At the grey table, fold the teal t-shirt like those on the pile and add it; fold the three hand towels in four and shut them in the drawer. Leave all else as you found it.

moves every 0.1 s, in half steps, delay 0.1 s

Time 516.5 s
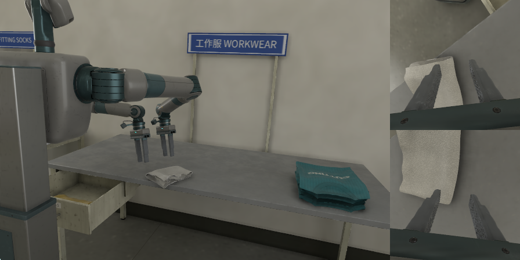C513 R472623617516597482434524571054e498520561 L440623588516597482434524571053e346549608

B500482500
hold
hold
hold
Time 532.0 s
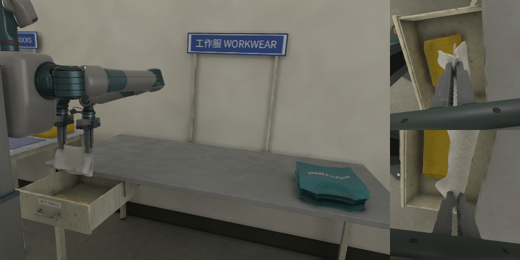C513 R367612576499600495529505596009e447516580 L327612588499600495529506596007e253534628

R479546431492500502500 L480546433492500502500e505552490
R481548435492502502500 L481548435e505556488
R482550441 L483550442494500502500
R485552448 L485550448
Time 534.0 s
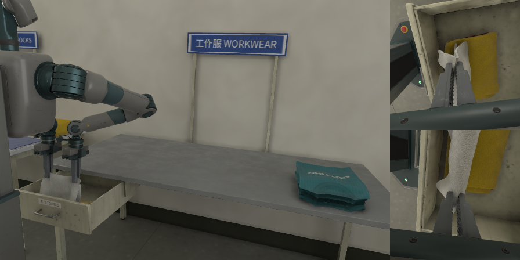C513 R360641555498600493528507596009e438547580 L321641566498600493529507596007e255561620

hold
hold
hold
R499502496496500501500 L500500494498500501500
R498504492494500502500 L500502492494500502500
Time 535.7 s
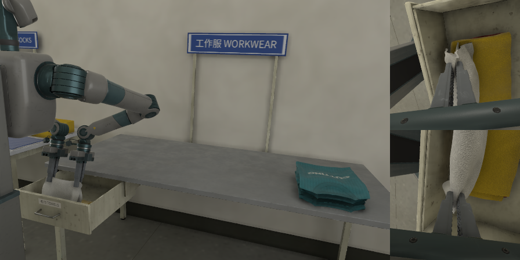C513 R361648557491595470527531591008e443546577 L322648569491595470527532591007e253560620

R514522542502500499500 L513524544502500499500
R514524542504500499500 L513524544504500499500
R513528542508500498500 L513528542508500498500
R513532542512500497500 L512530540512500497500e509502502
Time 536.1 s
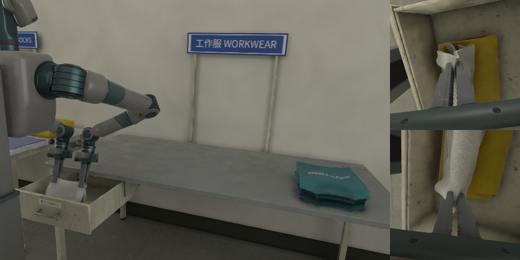C513 R363653566491595472528530591008e443547577 L324653578491595471527530591007e254560620

R512534540513500496500 L511534538513500496500e509504502
R511536538513500496500 L511534538515500495500
R510536533513500496500 L510536535515500495500
R509536531515500495500 L511536530513500496500
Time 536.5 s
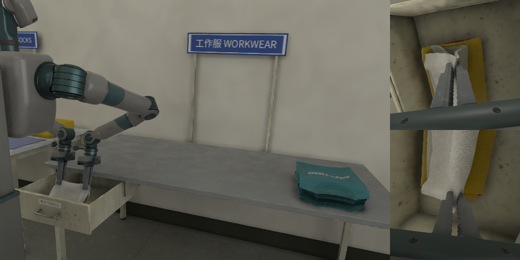C513 R365659573493597478528523593008e441549577 L326659584493598479528522594007e255561620

R507536525515500495500 L510536526513500496500
R507536523515500495500 L507536523513500496500
R506534521515500495500 L506534519515500495500
R505532517513500496500e489516499 L505532515513500496500
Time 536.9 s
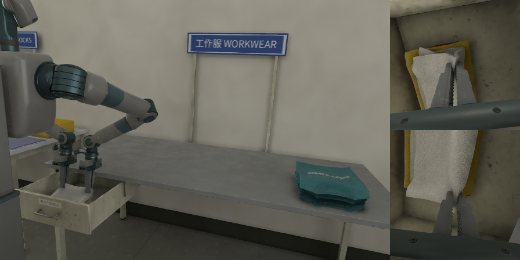C513 R367665577496599485528516595008e440552577 L327665589495599485528516595007e256563619

R506528513513500496500e491514498 L504528513513500494500
R505526511512500497500 L503526512511500495500
R503522510510500497500 L503524510510500497500
R502518508510500497500 L504518507510500497500
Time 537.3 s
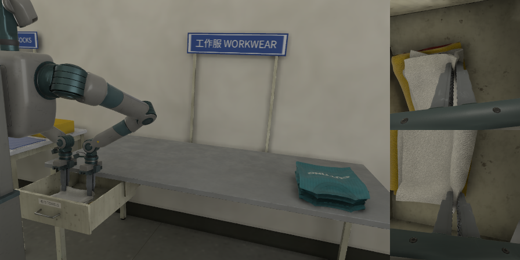C513 R367671579498600492528508596008e438556576 L328671591498600492528508596007e256567617

R501512504 L503510503
hold
L500500500
hold
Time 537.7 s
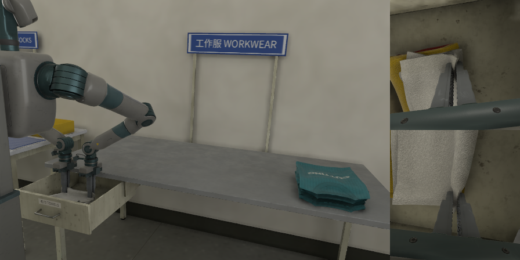C513 R368672580498600494528506596008e438557576 L328672592498600495528506596007e256568617

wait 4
L500500500
hold
hold
hold
R500498500502500499522 L499498498502500499523
hold
hold
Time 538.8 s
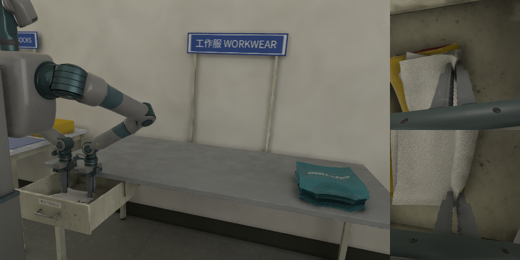C513 R368672580498600495528506596030e438557576 L328672592499600495528506596007e256568617

hold
hold
hold
R501498498500500500504 L500498500500500500505
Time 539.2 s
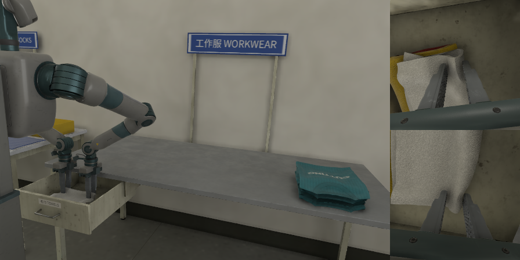C513 R368672580499600495528505596030e438557576 L328672592499600495528505596030e256568616

R502490501502500499500 L501492504502500499500
R504482507506500498500 L503482510506500498500
R504472513508500498500 L504470513508500498500
R505462515510500497500 L505462515510500497500
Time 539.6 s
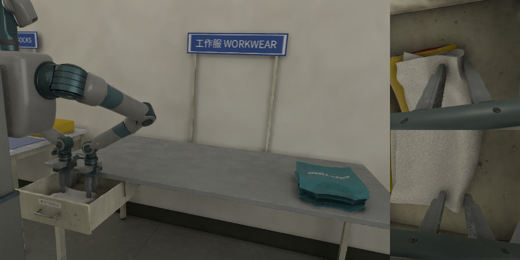C513 R368671581499600497528503596034e439556576 L329671593499600497529503596035e255567617

R504452513508500498500 L506450513508500498500
R502442506508500498500e511462509 L502440506508500498500
R502436501e512456511 L499436498
R502432493504500499500e513456509 L495440491506500500500
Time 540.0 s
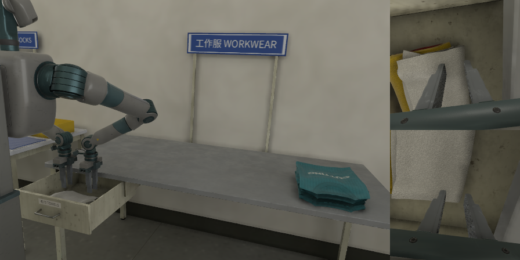C513 R369663583500600502528498596034e441550577 L329662595501600502528498596035e254562619

R510428485500500500500e522450504 L487446477
R517428472498500501500 L478452461
R522434462496500501500 L469462446500500500500e484490501
R524440455496500501500 L467474437
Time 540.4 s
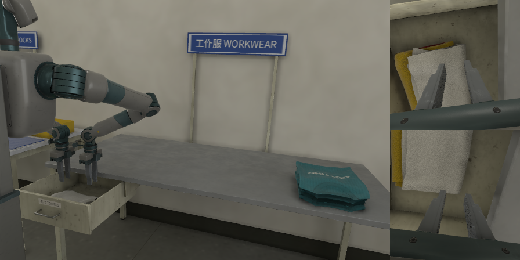C513 R370652581500600502528498596034e444544578 L327654592501600504529496596035e253560620

R520450454496500501500 L469488436500500500500
R518458455498500501497 L471500438502500499500
R513468454 L475510443
R512474455 L477518444502500499500
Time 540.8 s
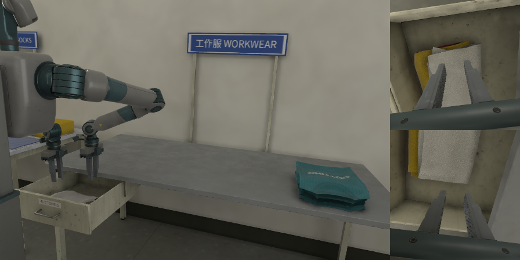C513 R374642573499600501528499596031e451538574 L322651581501600505528495596035e249563618

R508478458 L479524450502500499500
R507484460 L482528455504500499500
R504488465e503498497 L484526461
R502494472 L488522468
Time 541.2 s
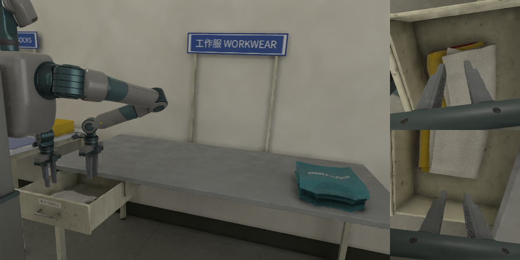C513 R375639567499600501528499596031e453538573 L318655573502600506528494596035e249568615

R501496481 L494514479
hold
hold
hold
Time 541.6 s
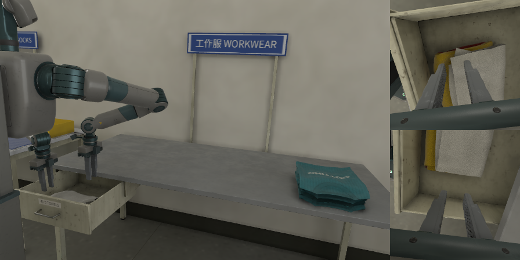C513 R376638564500600501528500596031e453538573 L317658569502600507528493596035e249572612

hold
R499498498
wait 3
L500498500502504499500
L498498501501510498500
L498498501501516496500
L498498501501520496500e494482508
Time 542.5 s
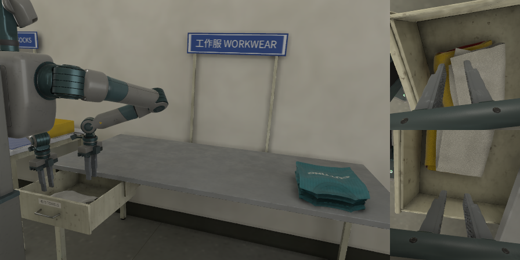C513 R376638563500600500528500596031e453538573 L317658569503600507533493594035e248571613

L498498501503522495500
L501498502502526493500
L498498501502528493500
L499496502503532491500
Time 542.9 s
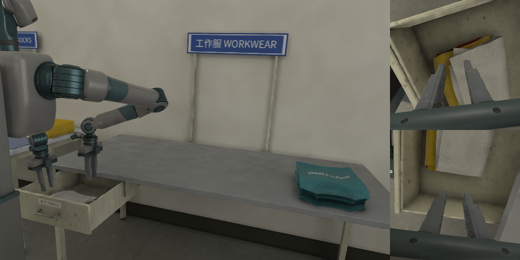C513 R376638564500600500528500596031e453538573 L317658570508599507546490588035e246568614

L498496501503534491500
L498496501503536491497
L498498501503538491500
L499498502503540491500e475474506
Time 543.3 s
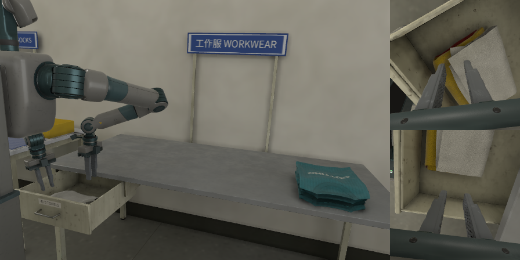C513 R376638563500600500528500596031e453538573 L316658570515599507563485576032e243565615

L497498503503542489500e461480495
L499498502503542489500e453486491
L497498503503542489500
L498498501503544489500e458484492
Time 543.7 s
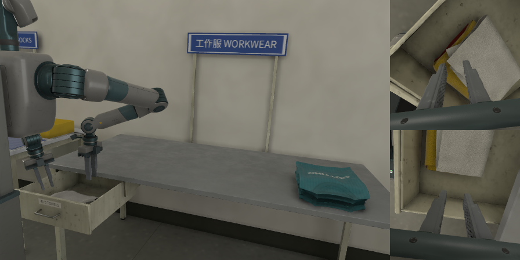C513 R376638563500600500528500596031e453538573 L316658571522597504579480558032e237562614

L497498503505544488497e452488485
L499500502506542486500e448492480
L499502502508542485500
L498504501508540483500e458486485
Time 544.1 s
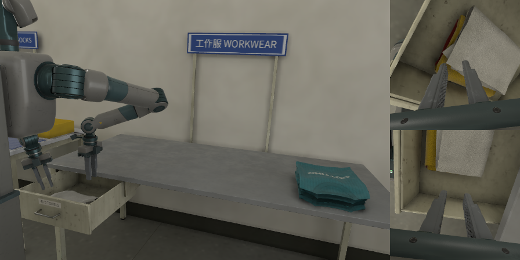C513 R376638564500600500528500596031e453538573 L316658572530595500589472536029e229560612

L498506501508540483500
L496508501508540485500e462490484
L499508502508538485500e466492485
L498510501506536486500e474490489
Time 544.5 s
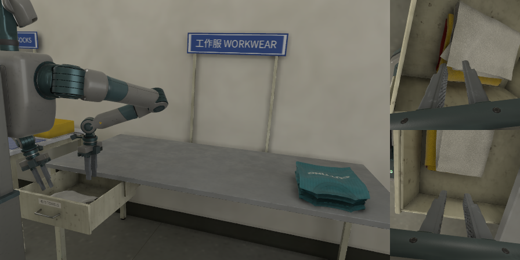C513 R376638564500600500528500596031e453538573 L315659572537593497592464515029e225558610

R499498498 L498512501506534486500e479490492
L498512501507534488500e481494491
L498510501507530488500
L498510501505528490497
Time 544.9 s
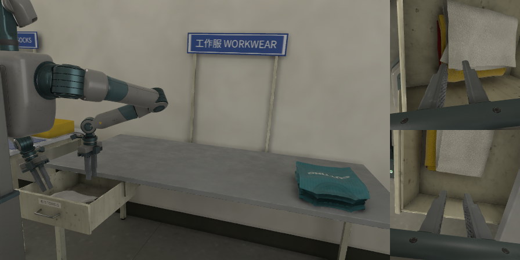C513 R375638564500600500528500596031e453538573 L315662573544589491589455493029e219557607

L498510501503524491500
L498508501504522493500e502490506
L498506501504520493500e498494501
L498506499503516495500
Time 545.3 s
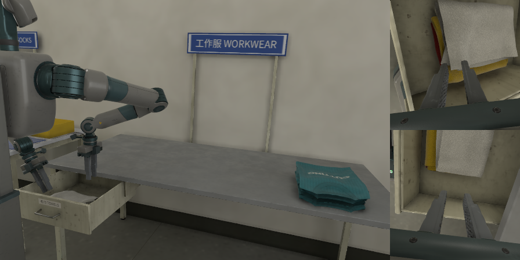C513 R375638564500600500528500596031e453538573 L315663573547587487585451479026e219556608

hold
L501500498501504498500
hold
hold
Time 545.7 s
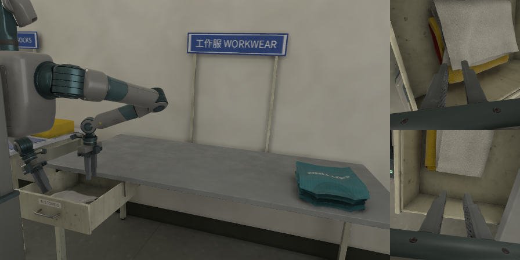C513 R375638564500600500528500596031e453538573 L315664573548587486583450475026e219555608

hold
L505512494501500504504
L510524493502500508508
L516532491503500512500
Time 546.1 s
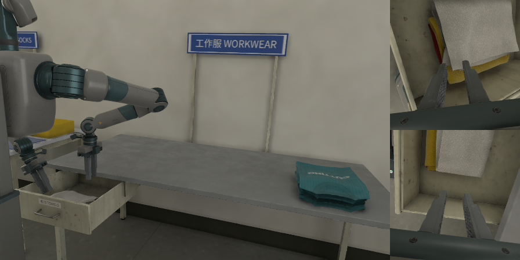C513 R375638564500600500528500596031e453538573 L315666573547587486584451475034e221557608

L518532490503500512500
L517528493503500510500
L515520494502500508495
L515510494
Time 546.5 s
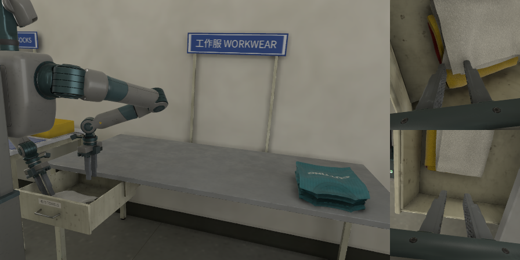C513 R376638564500600500528500596031e453538573 L318671572542590488586457475029e227562610

L515502494501500502495
L513492494
L509482495500500500493
L507478496
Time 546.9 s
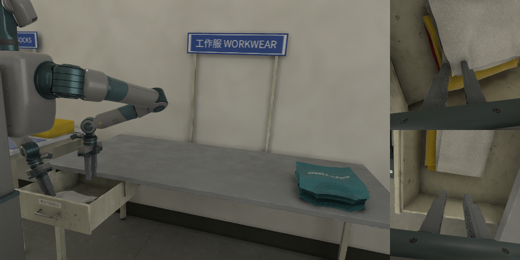C513 R375638564500600500528500596031e453538573 L320670571541590488587457474017e230562611

L505480496
hold
hold
hold
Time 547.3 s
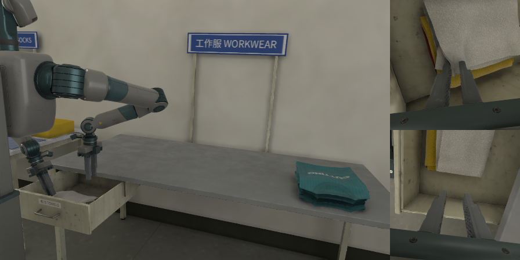C513 R375638564500600500528500596031e453538573 L321668571541591488587457474017e230561611

L501498498
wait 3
L501504498502500499497
L503510497
L503514497500500500485
L502510499
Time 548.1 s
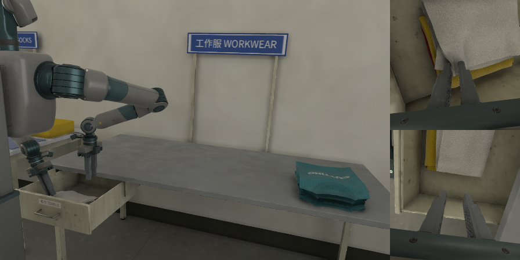C513 R375638564500600500528500596031e453538573 L321669571541590488587457474014e230562611

L500506500
L499502498
hold
hold
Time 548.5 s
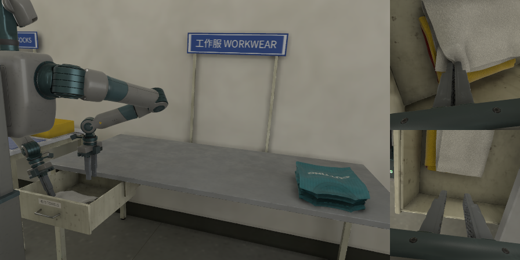C513 R375638564500600500528500596031e453538573 L321670571541590488587457474003e231563611

hold
L499490498501500502500
L500482500501500504500
L502470501502500508500
L503462503502500508500
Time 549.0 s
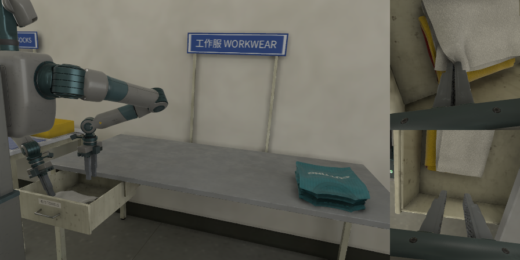C513 R375638564500600500528500596031e453538573 L321669571540591488587458474003e231562612

L507456504503500510500
L509456508503500510500
L514456511505500511500
L515460510503500512500
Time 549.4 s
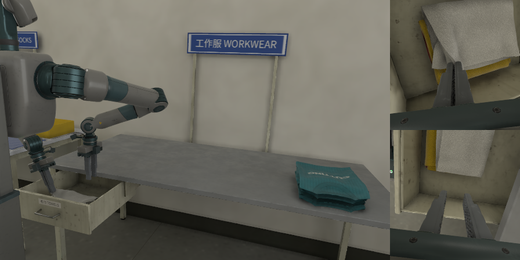C513 R375638564500600500528500596031e453538573 L322662572535593490589463474003e235557616

L515468510503500510500
L515474508502500508500
L509484503
hold
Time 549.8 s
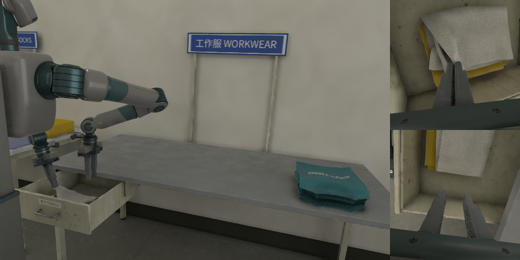C513 R376638564500600500528500596031e453538573 L325656574530595491591468473003e240554619

hold
hold
L504498499501500504500
L508500500502500508500
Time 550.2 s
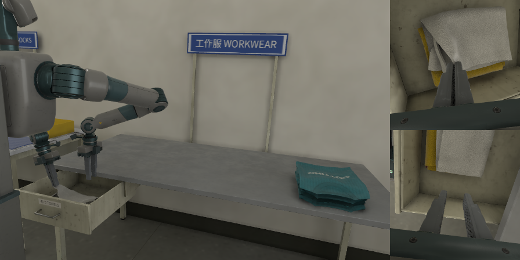C513 R375638564500600500528500596031e453538573 L325656574530595491591469473003e241554619

L513502500503500512500
L514504498504500513500
L516506497505500517500e560512511
L515508495506500519500e566512512
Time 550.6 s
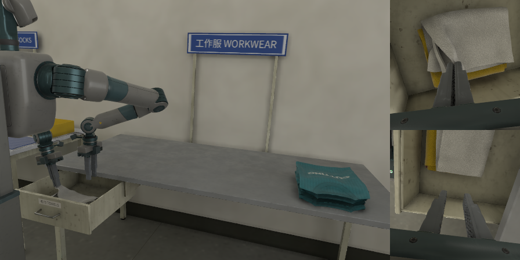C513 R376638564500600500528500596031e453538573 L328657574523597493593476473003e249554621

L513512494506500519500e569512509
L510516493508500519500e567510509
L508522493507500517500
L506526492505500515500
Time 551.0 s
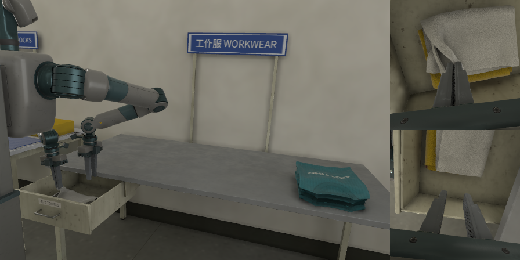C513 R376638564500600500528500596031e453538573 L330659573512599497595487472003e261557622

L504530493504500513500
L502532491503500512500
L500530492503500510500
L500524492
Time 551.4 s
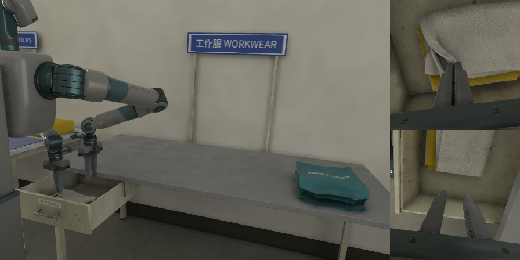C513 R376638564500600500528500596031e453538573 L330665572505600498596494472003e268561621

L499514496501500504500
L499506498
hold
hold
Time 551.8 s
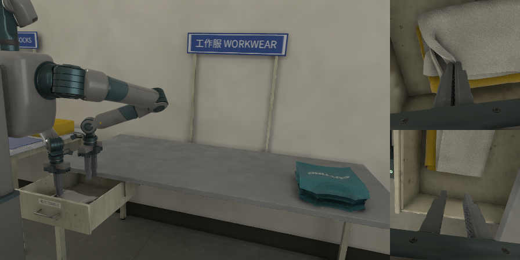C513 R376638564500600500528500596031e453538573 L330667572504600499596496472003e269562621

hold
L497504497
L497508497
L494512495
L493512496
L488510495
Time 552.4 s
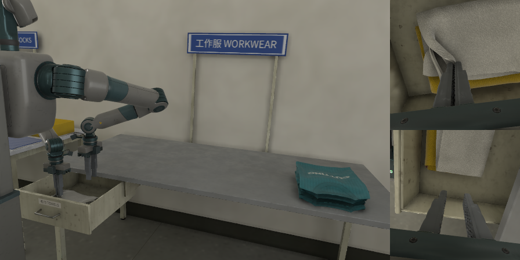C513 R376638564500600500528500596031e453538573 L330668572504600498596496472003e269563620

L482506497501500498500
L476504497499500496500
L470502498499500496500e450508492
L470502498498500494500e438512487
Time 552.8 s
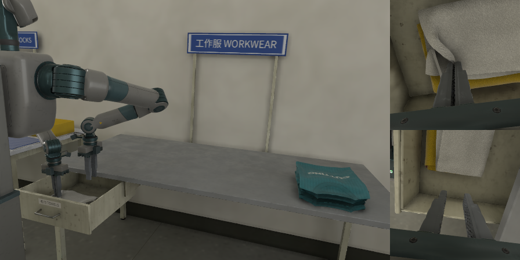C513 R376638564499600500528500596031e453538573 L327670571505600499596495472003e264564620

L471502500498500492500e433512485
L475502501499500490500e435506486
L475502501497500490500
L479502500497500490500
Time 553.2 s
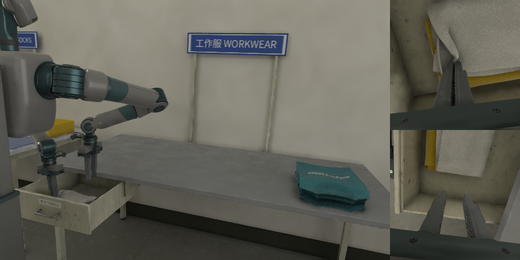C513 R376638564499600500528500596031e453538573 L322670571510599497595490472003e253566617

L481504499497500490500
L485504498497500490500
L487502498498500492500
hold
